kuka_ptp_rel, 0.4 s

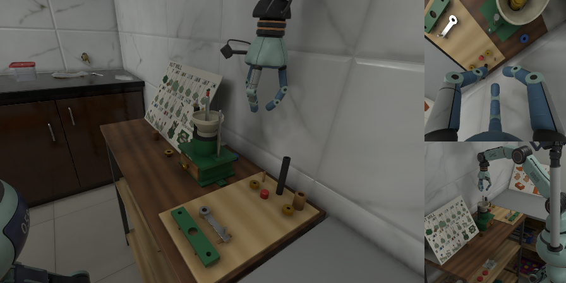R joints 12 36 67 3 69 -34, 583 -124 240, 0 2 -100, 94 35 1, 32, tips 0 -24 147, 21 12 146, -21 12 146. Torso joints 271. Base. Camera 196 -485 394, 51 73 -45, 83 -55 4

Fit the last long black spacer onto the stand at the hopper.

PTP_REL {A1 4.93, A2 10.95, A3 -12.29, A4 0.15, A5 1.34, A6 -0.55}
GRIP(32.0)
